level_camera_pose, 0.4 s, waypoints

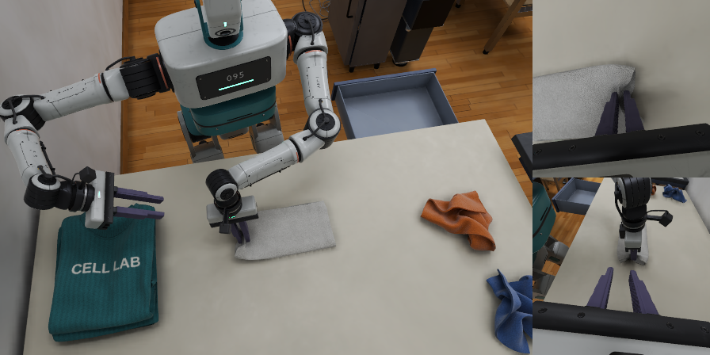R -292 878 369, 76 64 12, 16 0 -99, 32. L -86 1053 346, 14 97 -19, -98 11 -16, 11. Base. Camera 1871, -2 89 46, 100 2 0
R427720342576564512516500401032 L479763336514597481402511484011 B500500500

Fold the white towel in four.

L480764337514597482402511483005
